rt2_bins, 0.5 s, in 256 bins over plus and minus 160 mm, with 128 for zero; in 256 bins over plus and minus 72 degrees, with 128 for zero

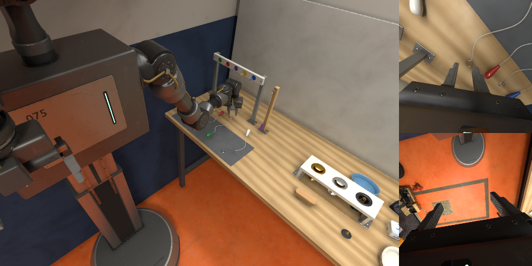R 292 -120 558, 0 0 -100, 0 100 0, 110. L 12 801 47, 1 21 -98, -88 -46 -11, 33. Base. Camera 585 -63 883, -49 50 -71, 69 72 3

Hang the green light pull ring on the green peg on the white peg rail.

0 128 128 128 128 128 128 0 124 130 124 125 129 122 179 128 128 128
